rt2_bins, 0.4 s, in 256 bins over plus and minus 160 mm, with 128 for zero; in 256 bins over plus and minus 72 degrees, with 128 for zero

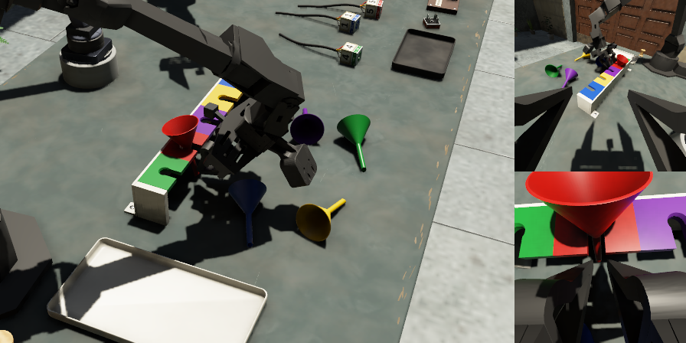R 300 -212 29, -56 7 -82, 11 99 0, 16. L 226 91 169, 38 -85 -37, -90 -43 7, 66. Camera 552 -898 650, -19 73 -65, 96 27 3

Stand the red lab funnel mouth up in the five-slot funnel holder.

0 132 127 131 128 130 128 193 128 128 128 128 128 128 0
